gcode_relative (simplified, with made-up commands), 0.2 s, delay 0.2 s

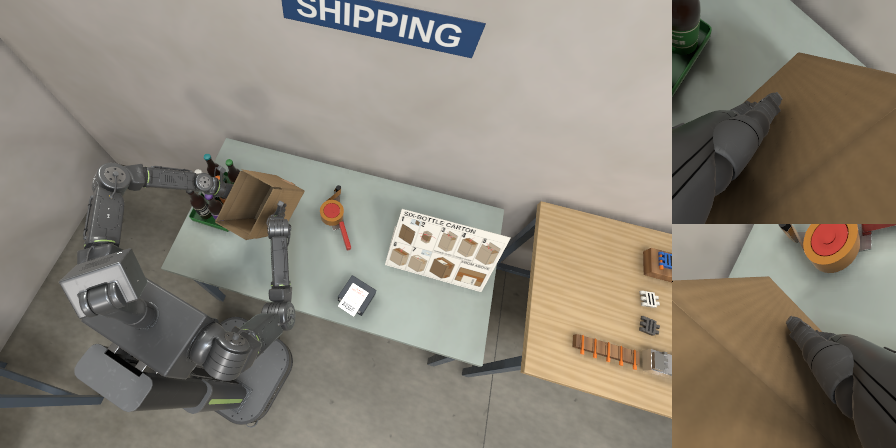R 583 62 1015, 21 94 -28, 46 -35 -81, 24, tips 47 87 62, 23 120 82, 4 129 86, -15 121 83, -34 103 72. L 586 136 1015, 12 -95 -28, -49 -30 82, 26, tips 47 -87 62, 22 -121 81, 4 -130 84, -15 -122 81, -33 -103 71. Base. Camera 126 -495 2370, 35 19 -91, 49 -87 0

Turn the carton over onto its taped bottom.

T1 G91 G1 X3.3 Y5.9 Z-8.0 A0.2 B6.5 C-0.2 S9.1
T1 M100 (index) -0.9 -0.1 -0.6
T2 G91 G1 X3.7 Y5.6 Z-7.9 A0.4 B6.2 C-0.3 S10.9
T2 M100 (middle) -0.5 -1.0 -0.6
